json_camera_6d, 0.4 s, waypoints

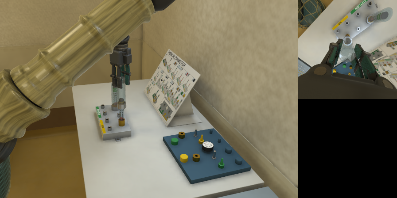R -121 -76 1217, -3 89 45, 60 -35 72, 35. Base. Camera 743, 3 -89 -45
{"arm": {"position": [-0.121, -0.076, 1.217], "rotation": [-0.801, -0.289, 0.524, 0.598, -0.347, 0.723], "gripper": 0.035}, "base": [0.000, 0.000, 0.000]}

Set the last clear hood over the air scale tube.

{"arm": {"position": [-0.123, -0.031, 1.240], "rotation": [-0.801, -0.291, 0.523, 0.598, -0.348, 0.722], "gripper": 0.030}, "base": [0.000, 0.000, 0.000]}
